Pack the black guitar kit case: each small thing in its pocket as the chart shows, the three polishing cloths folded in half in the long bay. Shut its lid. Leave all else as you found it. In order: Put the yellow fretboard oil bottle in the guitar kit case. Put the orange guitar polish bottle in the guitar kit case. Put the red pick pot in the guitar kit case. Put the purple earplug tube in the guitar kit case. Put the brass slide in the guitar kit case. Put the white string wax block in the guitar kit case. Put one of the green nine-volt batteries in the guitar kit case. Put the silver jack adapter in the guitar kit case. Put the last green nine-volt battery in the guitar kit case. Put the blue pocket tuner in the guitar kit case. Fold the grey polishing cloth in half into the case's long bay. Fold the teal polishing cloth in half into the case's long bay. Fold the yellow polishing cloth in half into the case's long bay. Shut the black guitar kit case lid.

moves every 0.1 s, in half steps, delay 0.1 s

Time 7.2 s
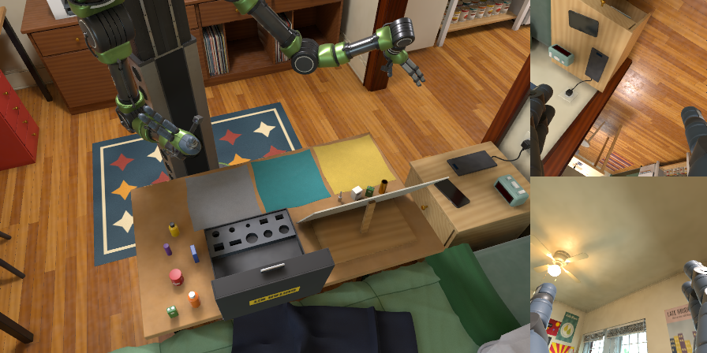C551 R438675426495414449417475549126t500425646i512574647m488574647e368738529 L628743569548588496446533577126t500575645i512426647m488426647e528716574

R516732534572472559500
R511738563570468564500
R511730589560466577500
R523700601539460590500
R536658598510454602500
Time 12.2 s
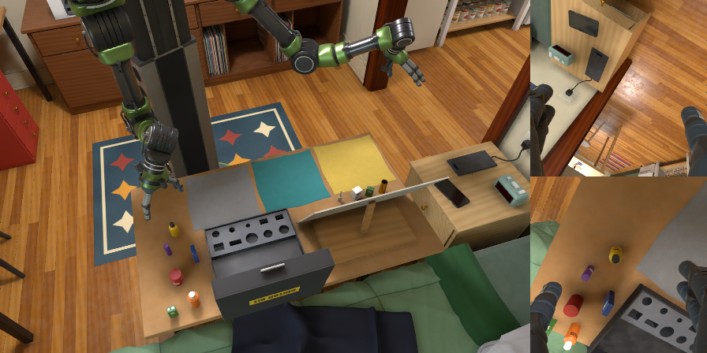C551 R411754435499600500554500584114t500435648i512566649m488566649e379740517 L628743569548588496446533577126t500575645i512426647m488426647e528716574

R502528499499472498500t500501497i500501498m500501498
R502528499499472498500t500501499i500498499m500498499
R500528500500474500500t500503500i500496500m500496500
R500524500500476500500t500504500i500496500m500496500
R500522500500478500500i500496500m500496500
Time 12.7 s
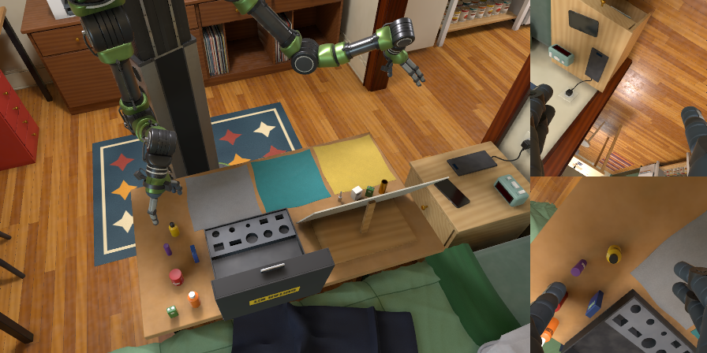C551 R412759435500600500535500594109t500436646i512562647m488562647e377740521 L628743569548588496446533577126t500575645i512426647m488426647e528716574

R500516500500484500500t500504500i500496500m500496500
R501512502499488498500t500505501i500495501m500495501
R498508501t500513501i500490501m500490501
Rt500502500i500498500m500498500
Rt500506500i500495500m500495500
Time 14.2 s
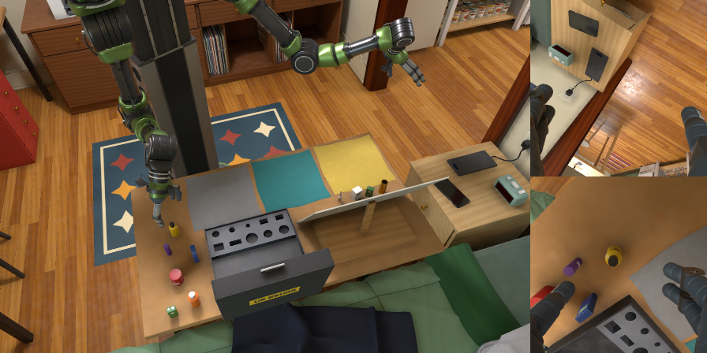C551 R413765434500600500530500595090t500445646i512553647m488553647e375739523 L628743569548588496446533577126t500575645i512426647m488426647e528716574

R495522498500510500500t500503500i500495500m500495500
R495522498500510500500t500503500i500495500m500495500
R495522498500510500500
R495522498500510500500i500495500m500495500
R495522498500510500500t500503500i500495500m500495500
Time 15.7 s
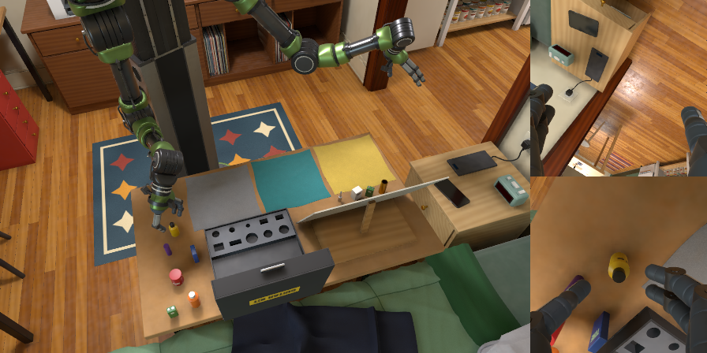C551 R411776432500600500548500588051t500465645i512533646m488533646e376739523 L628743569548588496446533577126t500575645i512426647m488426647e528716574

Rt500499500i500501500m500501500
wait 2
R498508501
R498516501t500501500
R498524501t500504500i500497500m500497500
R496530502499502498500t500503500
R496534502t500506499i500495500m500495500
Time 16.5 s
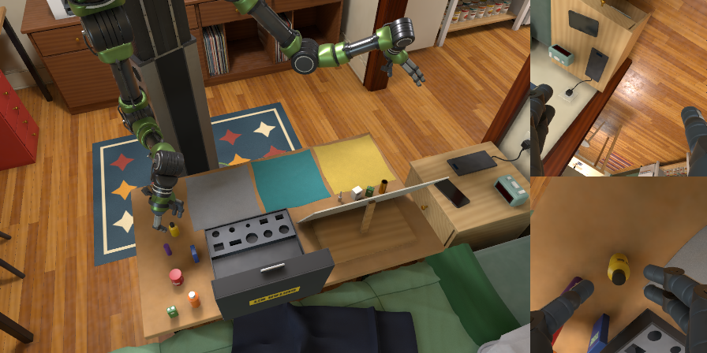C551 R411779432500600500548500588048t500467645i512532646m488532646e375739524 L628743569548588496446533577126t500575645i512426647m488426647e528716574

R496538500t500502500i500498500m500498500
R496536502t500504500i500497500m500497500
R496532502t500499500i500500501m500500501
R496524502t500499500i500499500m500499500
R496518502
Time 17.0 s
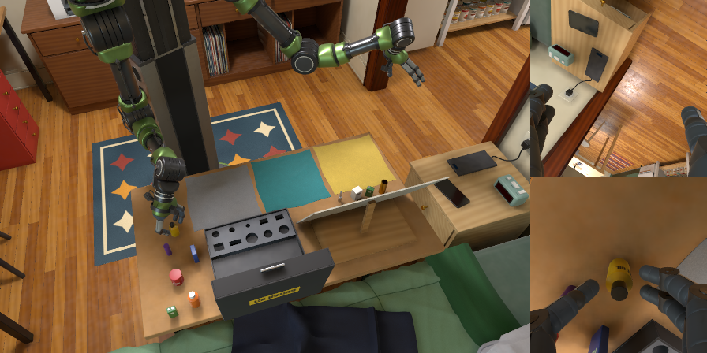C551 R411786432500600500549500587041t500471645i512529647m488529647e375739525 L628743569548588496446533577126t500575645i512426647m488426647e528716574

hold
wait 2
Rt500503500i500496500m500496500
Rt500504500i500495500m500495500
hold
Rt500504500i500495500m500495500
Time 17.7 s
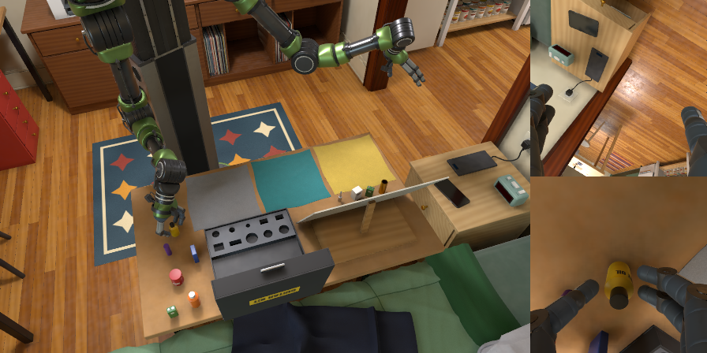C551 R411787433500600500549500587035t500473645i512525646m488525646e375739525 L628743569548588496446533577126t500575645i512426647m488426647e528716574

Rt500504500i500496500m500496500
Rt500504500i500496500m500496500
Rt500504500i500496500m500496500
Rt500504500i500496500m500496500
Rt500504500i500496500m500496500
Rt500499500i500496500m500500501
Rt500501500i500499500m500499500
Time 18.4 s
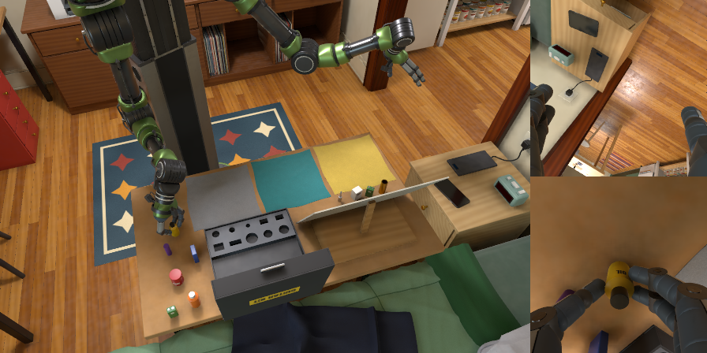C551 R411787433500600500549500587022t500479645i512518647m488519647e375739525 L628743569548588496446533577126t500575645i512426647m488426647e528716574

Rt500504499i500498499m500497499
Rt500508498i500496499m500494498
Rt500506498m500495498
Rt500506498
Ri500495498m500495498
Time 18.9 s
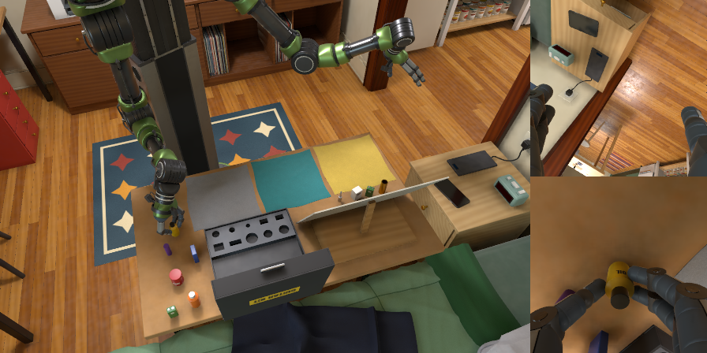C551 R411787433500600500549500587021t500480645i512518647m488518647e375739525 L628743569548588496446533577126t500575645i512426647m488426647e528716574

hold
hold
R498486501t500506498
R498466501
R497440499i500495498m500494498
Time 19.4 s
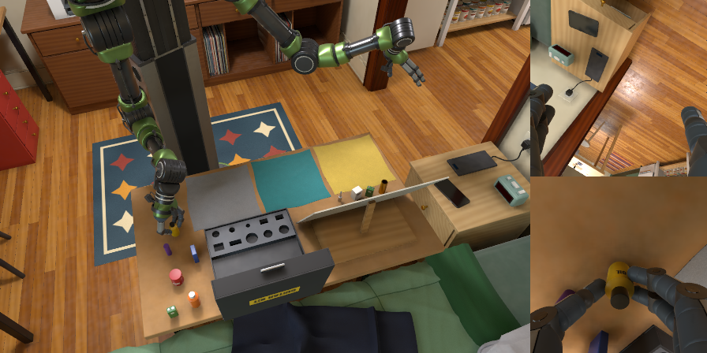C551 R411786433500600500549500587020t500480645i512517646m488518646e375739525 L628743569548588496446533577126t500575645i512426647m488426647e528716574

R502426499
R519418499500498500500t500507498i500494498
R540420498500494500500
R569442495500488500500
R591468495502484499500
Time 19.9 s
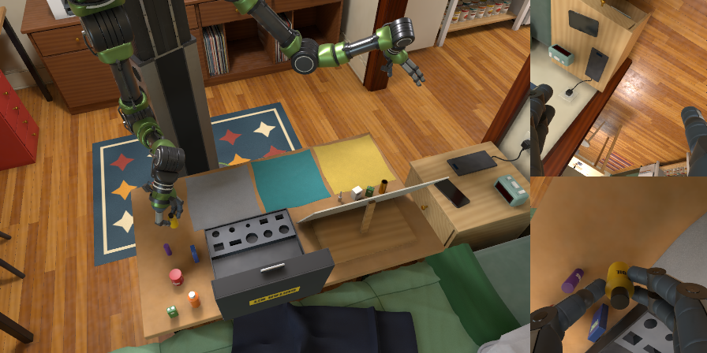C551 R416770432500600499547500588020t500480645i512517646m488518646e378740518 L628743569548588496446533577126t500575645i512426647m488426647e528716574

R602488495502482499500
R606496495502482499500
R604498496500482500500m500493498
R604498496500482500500t500508497
R604498496499482498500
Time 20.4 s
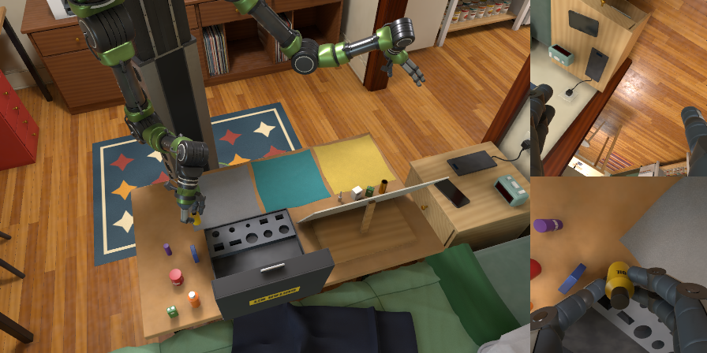C551 R436767431500600500536500593020t500480645i512517646m488518646e385740509 L628743569548588496446533577126t500575645i512426647m488426647e528716574

R606498495501484497500
R606500495501484497500
R604498496499482498500
R604498494499482498500
R604498494499482498500
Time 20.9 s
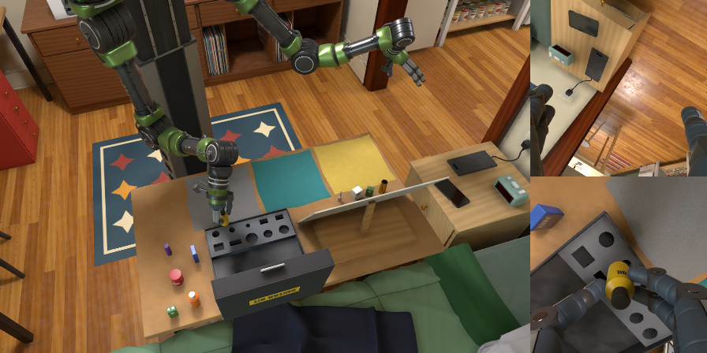C551 R462766429500600500523500597020t500481644i512517646m488518646e401736499 L628743569548588496446533577126t500575645i512426647m488426647e528716574

R604498494500482500500
R604500496500482500500
R602506495499482498500
R595516495499484498500
R570536497499488498500
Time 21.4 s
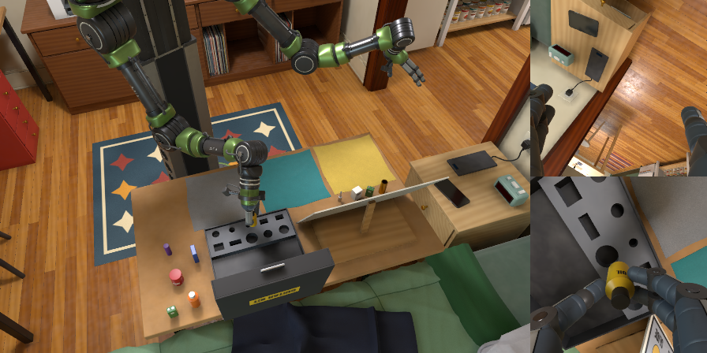C551 R485767427499600500509500600020t500481644i512517646m488518646e416730492 L628743569548588496446533577126t500575645i512426647m488426647e528716574

R540552498
R513554501
R501542502
R496526502
hold
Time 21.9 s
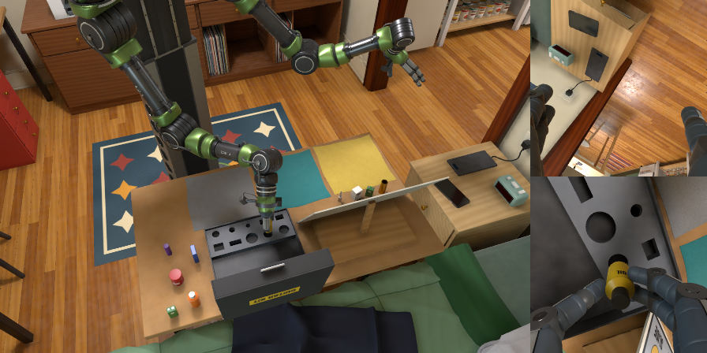C551 R493776427500600500506500600020t500481644i512517646m488518646e418729492 L628743569548588496446533577126t500575645i512426647m488426647e528716574

hold
hold
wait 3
R496498502
hold
R496498502
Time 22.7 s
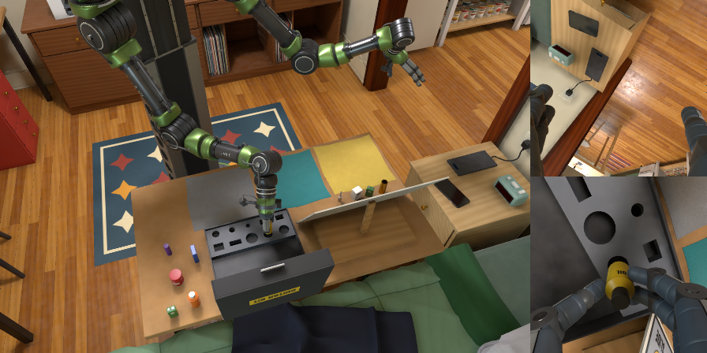C551 R493777427500600500506500600020t500481644i512517646m488518646e418729492 L628743569548588496446533577126t500575645i512426647m488426647e528716574

hold
hold
Rt500507498i500493498
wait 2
R496504500502500499500
R496506500
R496510500
R496512500
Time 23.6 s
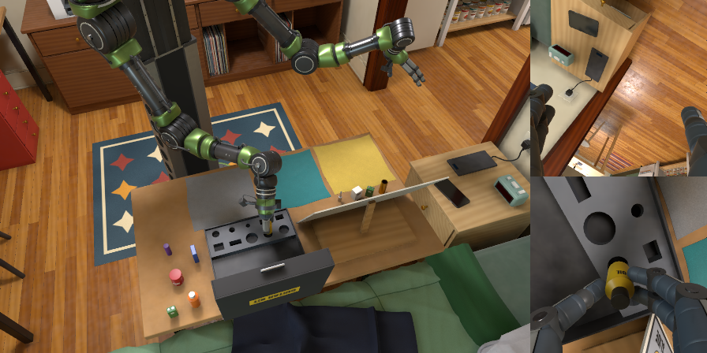C551 R493777427500600501506499600020t500480645i512517646m488518646e418729492 L628743569548588496446533577126t500575645i512426647m488426647e528716574

R496514500502500499500
R496514500
R496512500
R496510500501500497500
R496508500
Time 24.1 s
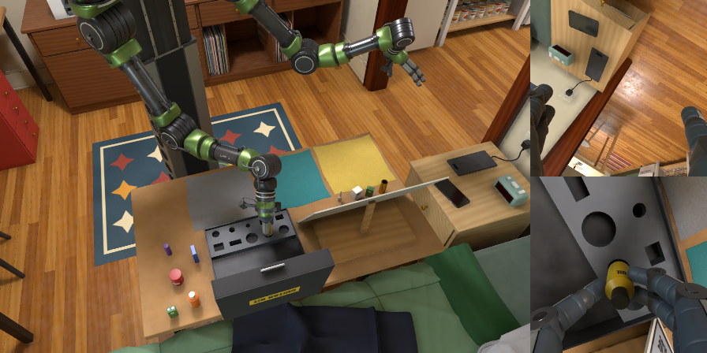C551 R493780426501600502506498600020t500480645i512517646m488518646e418729491 L628743569548588496446533577126t500575645i512426647m488426647e528716574

hold
hold
hold
R496504502
R496506502
R496508502
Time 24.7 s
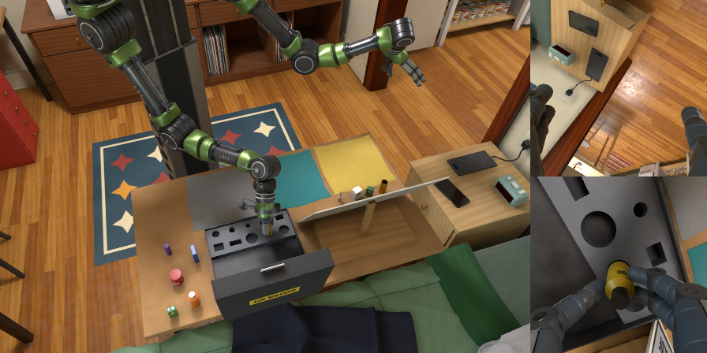C551 R492781426501600502506498600020t500480645i512517646m488518646e417729491 L628743569548588496446533577126t500575645i512426647m488426647e528716574

R496510502
R496512502
R496514502
R496514502
R496514502
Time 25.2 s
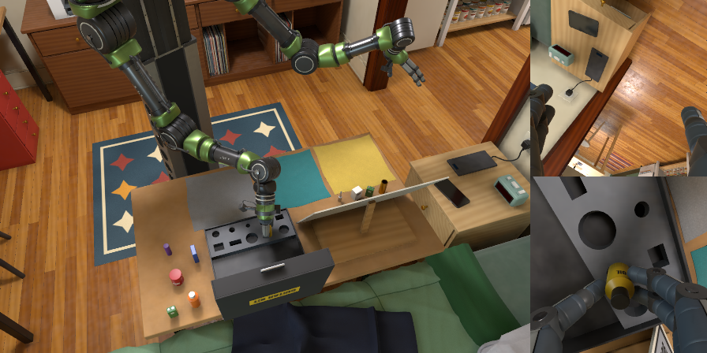C551 R492784426501600502505498600020t500480645i512517646m488518646e417729492 L628743569548588496446533577126t500575645i512426647m488426647e528716574

R496514502m500494499
R496512502
R497508499
R497506499
hold
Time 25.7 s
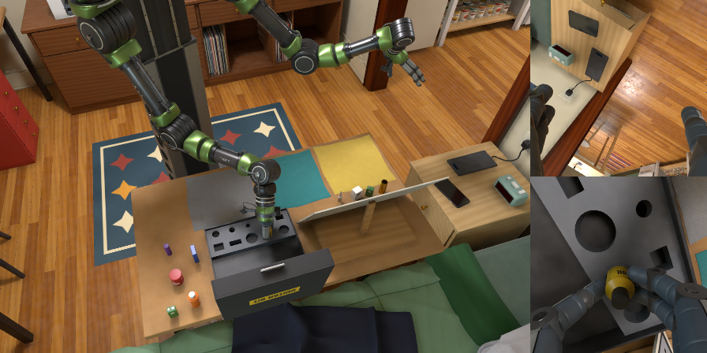C551 R493786426501600502506498600020t500480645i512517646m488518647e417729491 L628743569548588496446533577126t500575645i512426647m488426647e528716574

R496502502
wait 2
Rt500504499i500496499m500497499
Rt500501500i500500501m500500501
Rt500498500i500502500m500502500
Rt500497500i500503500m500503500
Rt500496500i500504500m500504500
Rt500492500i500509500m500509500
hold
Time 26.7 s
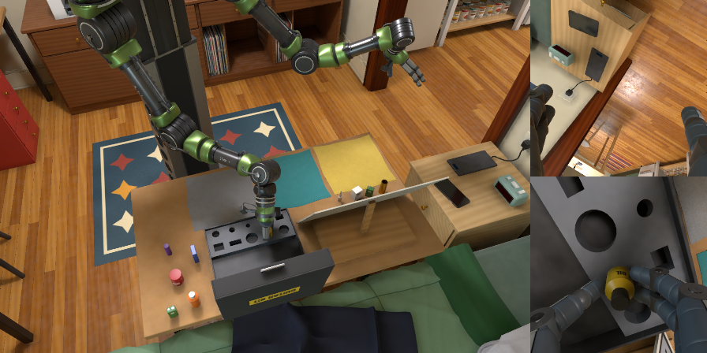C551 R493786426501600502506498600030t500475645i512522647m488523647e417729491 L628743569548588496446533577126t500575645i512426647m488426647e528716574

R496500502i500507500m500506499
hold
hold
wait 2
R496484502
R496466502t500499501i500501500m500501500
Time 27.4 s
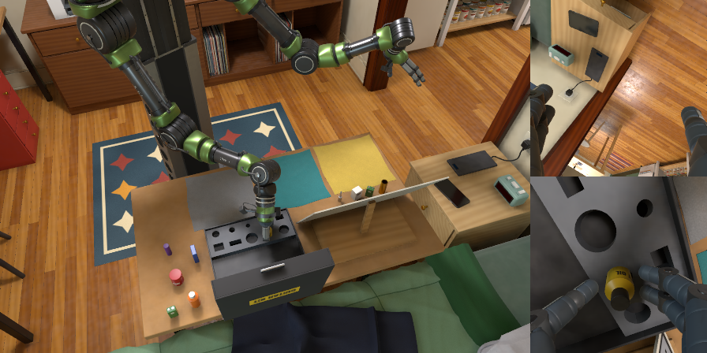C551 R492786426501600502506498600041t500470645i512529647m488529646e417729492 L628743569548588496446533577126t500575645i512426647m488426647e528716574

R496442502
R495428498t500498500
R483422485t500499500i500501500m500501500
R468428470500502500500t500499500i500501500m500501500
R447450451500506500500
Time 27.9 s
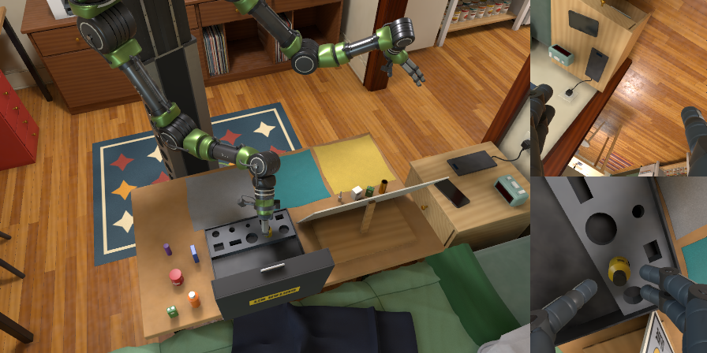C551 R491773425501600502506498600044t500469645i512530647m488530646e417729490 L628743569548588496446533577126t500575645i512426647m488426647e528716574

R433474439501508502500t500499500i500501500m500501500
R426492431501508502500
R425498429498508501500t500499500i500501500m500501500
R423500428498508501500i500501500
R423500428498508501500t500499500i500501500m500501500
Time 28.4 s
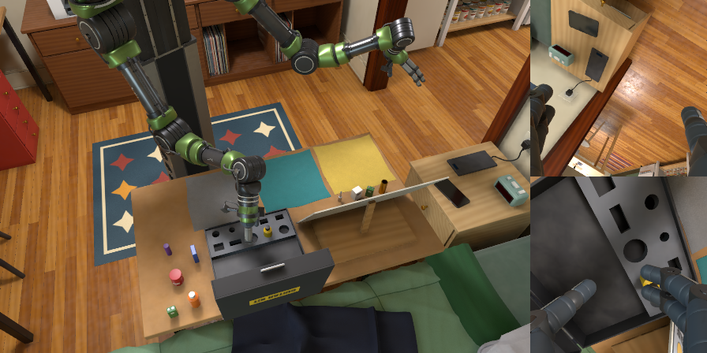C551 R477768411501600502511498599046t500468646i512531647m488531646e412730486 L628743569548588496446533577126t500575645i512426647m488426647e528716574

R423498428498508501500i500501500m500501500
R424498427498508501500t500499500i500501500m500501500
R424500427498506501500i500501500m500501500
R425500429500508500500t500499500i500501500m500501500
R426500431500508500500i500501500m500501500
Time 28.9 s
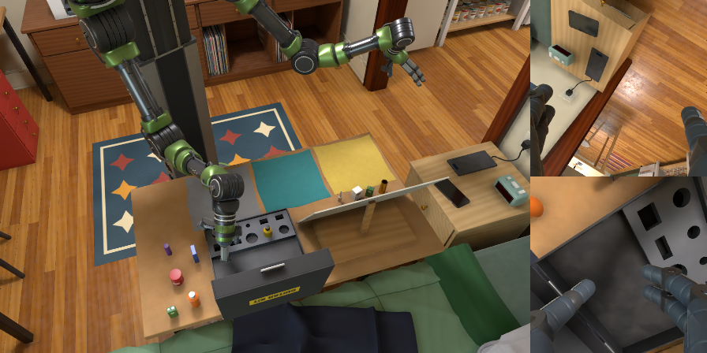C551 R461767396500600501516499599048t500467646i512532647m488532646e408729480 L628743569548588496446533577126t500575645i512426647m488426647e528716574

R425498429498508501500t500499500i500501500m500501500
R423498430498508501500i500501500m500501500
R423500428498508501500t500499500i500502500m500501500
R423500430498508501500i500501500m500501500
R428504430498508501500i500501500
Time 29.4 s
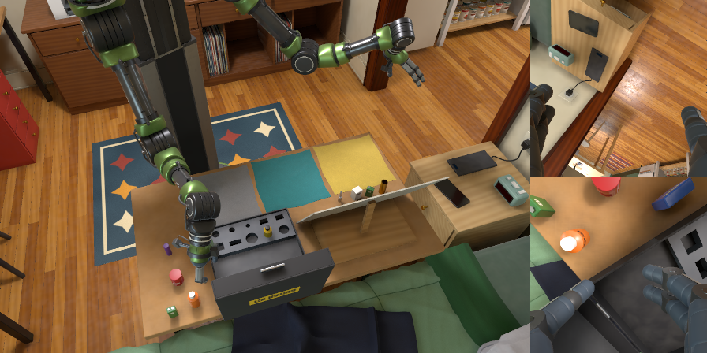C551 R446767380500600501523499597050t500466646i512533647m488533646e404726472 L628743569548588496446533577126t500575645i512426647m488426647e528716574

R440518445
R458534461
R475540482
R487536495
R494522500
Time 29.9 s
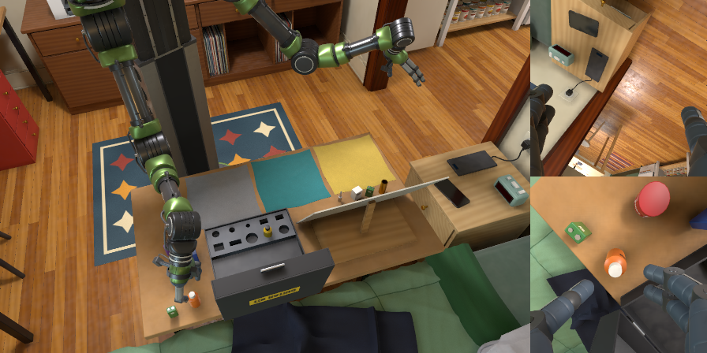C551 R436772370500600500525500597051t500466645i512534647m488533646e402725468 L628742569548588496446533577126t500575645i512426647m488426647e528716574

hold
hold
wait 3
R499502503
hold
hold
